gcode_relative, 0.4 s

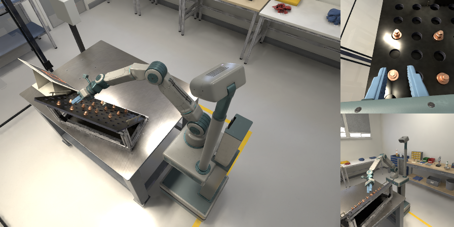R 740 322 311, 52 70 -49, 31 -69 -66, 34. Base. Camera -199 626 1284, 35 -47 -81, -81 -59 -1

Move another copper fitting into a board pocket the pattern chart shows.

G91 G1 X2.3 Y12.5 Z0.3 A0.3 B-0.5 C0.1 S33.8
